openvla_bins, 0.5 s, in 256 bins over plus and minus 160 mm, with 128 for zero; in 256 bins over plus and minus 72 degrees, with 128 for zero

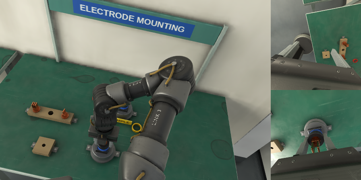R -132 220 862, -14 63 77, 98 21 1, 49. L -595 88 662, -13 63 76, 52 -61 60, 110. Camera 903, 14 -63 -76

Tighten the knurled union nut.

128 128 129 113 194 208 83 128 128 128 128 128 128 255
